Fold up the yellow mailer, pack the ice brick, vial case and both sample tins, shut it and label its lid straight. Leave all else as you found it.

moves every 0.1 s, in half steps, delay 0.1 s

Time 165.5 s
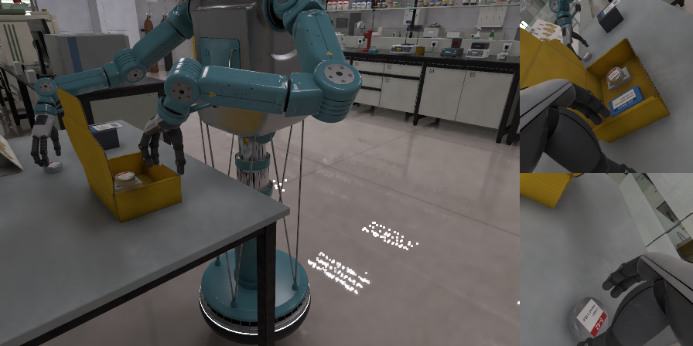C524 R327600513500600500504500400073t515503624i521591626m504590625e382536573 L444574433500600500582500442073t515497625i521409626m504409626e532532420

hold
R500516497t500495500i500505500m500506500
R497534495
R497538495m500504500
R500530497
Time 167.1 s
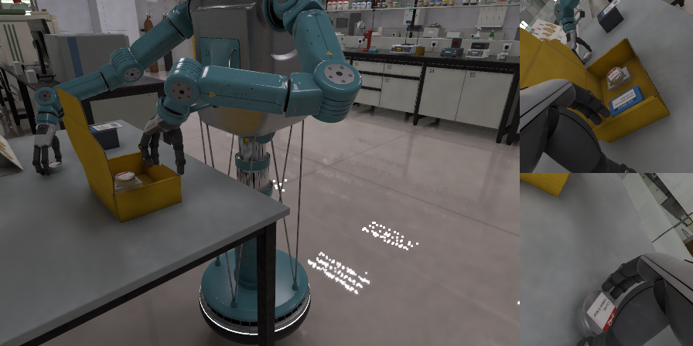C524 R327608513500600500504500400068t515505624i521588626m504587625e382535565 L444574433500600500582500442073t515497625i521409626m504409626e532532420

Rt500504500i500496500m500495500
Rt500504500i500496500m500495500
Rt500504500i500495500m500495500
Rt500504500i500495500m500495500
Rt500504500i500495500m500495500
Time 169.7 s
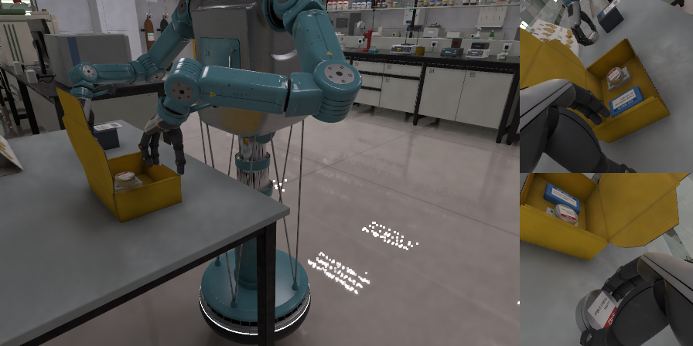C524 R362587516499600500509500400045t516515624i521576625m504575625e393541601 L444574433500600500582500442073t515497625i521409626m504409626e532532420

R606476428500496497500
R595476413498496499500
R587478404498496499500
R581480398498496499500
R575482393500496500500
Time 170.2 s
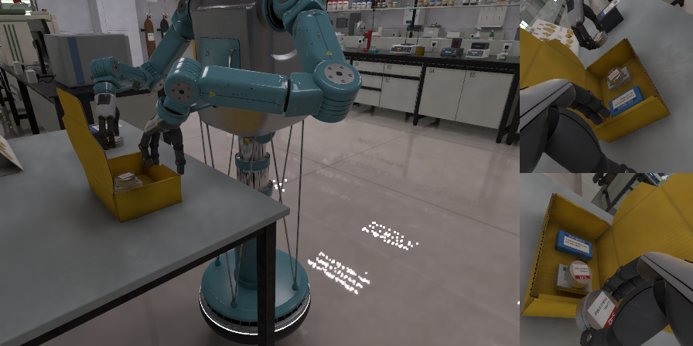C524 R389581496500600500512500401045t516515624i521576625m504575625e396549589 L444574433500600500582500442073t515497625i521409626m504409626e532532420

R573486392t500527494
R572490391500498500500
R571508395498496499500
R567530399
R545562431
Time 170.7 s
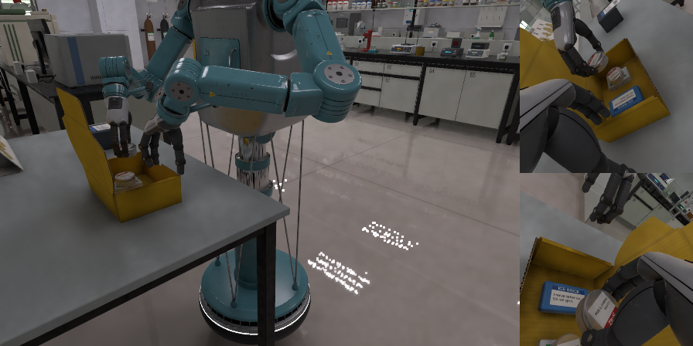C524 R409579468500600500515500401045t514515624i521576625m504575625e401552559 L444574433500600500582500442073t515497625i521409626m504409626e532532420

R520592470499498502500
R504600495
R499584502
R497552503
R500522503
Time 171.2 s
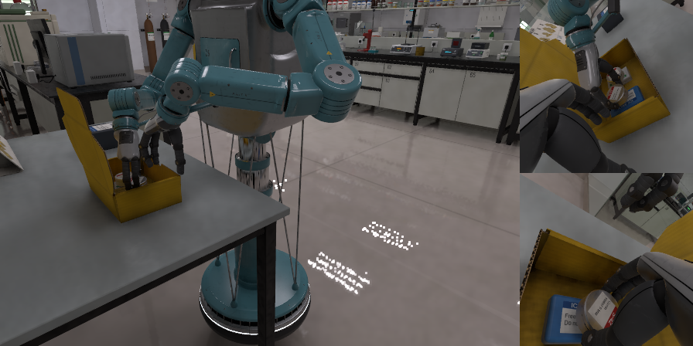C524 R415599458500600500517500401045t514515624i521576625m504575625e409556553 L444574433500600500582500442073t515497625i521409626m504409626e532532420

hold
Rt503527494
R499502502t502524495i499484497 Lm500501500
Rt501511499i500493499m500495499 Lt500494500i500506500m500507500
Rt499500500i500501500m500501500 Lt500489500i500511500m500512500
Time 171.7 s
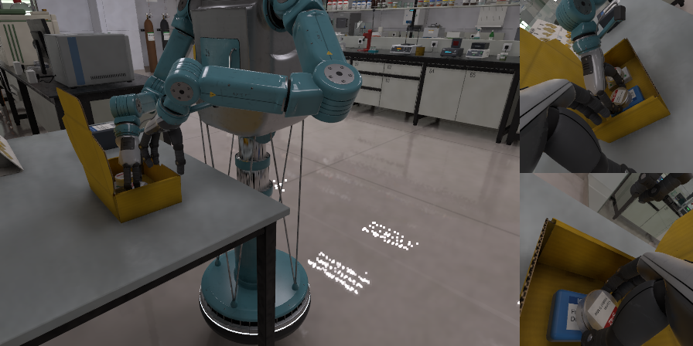C524 R415601458500600500517500401045t515515624i521576625m504575625e410556554 L444574433500600500582500442073t515497625i521409626m504409626e532532420

Rt500499500 Lt500489500i500511500m500511500
Rt500499500i500502500m500502500 Lt500497500i500504500m500505500
Rt500499500i500502500m500502500 Lt500497500i500503500m500503500
Rt500497500i500504500m500504500 Lt500497500
Rt500492500i500509500m500510500
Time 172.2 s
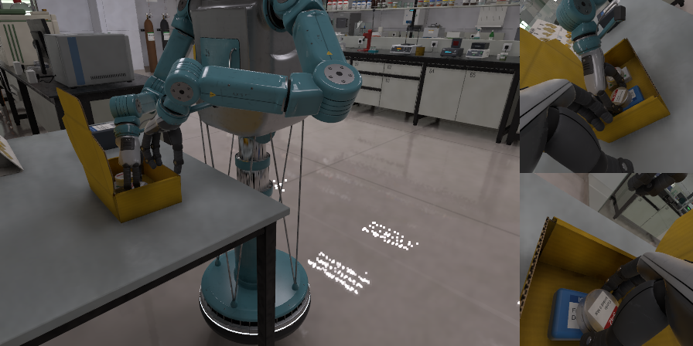C524 R415602459500600500517500401051t514512624i521579625m504578626e410556554 L444574433500600500582500442051t515487625i521421626m504421626e532532420

Rt500490500i500511500m500512500 Li500503500m500502500
Li500501500m500500499
Rt501497500
Li500499500m500499500
L500498500
R500490500 L478480495496518505500
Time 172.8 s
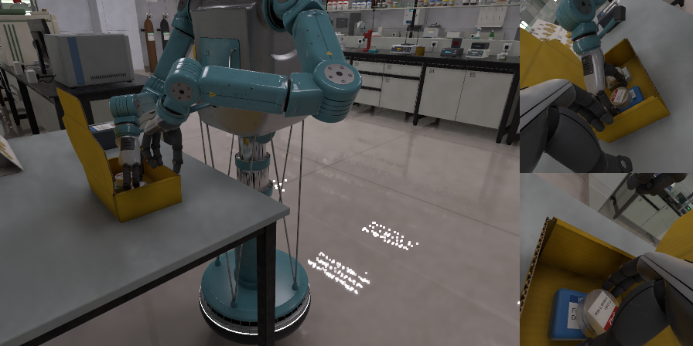C524 R415602459500600500517500401073t515503624i522590625m504590626e410556554 L444574433500600500582500442047t515484625i521423626m504422625e532532420

R500476500 L448454490491542513500
R497444513497486503500 L428438486490556518500
R493410533495468506500 L424434485492558519500
R488398561491454508500 L425432486492558519500
R482404587489448509500 L425432486490560518500
